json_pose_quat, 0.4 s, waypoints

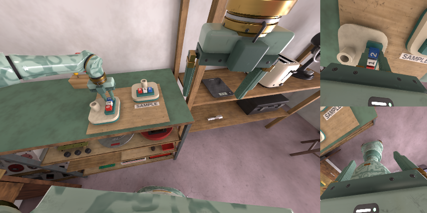R 334 -101 342, 0 0 -100, 0 -100 0, 110. L 532 315 81, 0 0 -100, 25 -97 0, 27. Base. Camera 144 5 507, 64 5 -77, 7 -100 0
{"right": {"position": [0.334, -0.101, 0.342], "rotation": [0.000, -1.000, 0.000, 0.001], "gripper": 0.110}, "left": {"position": [0.532, 0.315, 0.081], "rotation": [0.000, -0.992, -0.125, 0.000], "gripper": 0.027}, "base": [0.000, 0.000, 0.000]}

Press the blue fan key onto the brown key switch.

{"right": {"position": [0.334, -0.100, 0.343]}, "left": {"position": [0.532, 0.315, 0.084], "rotation": [0.001, -0.992, -0.125, 0.000], "gripper": 0.000}}
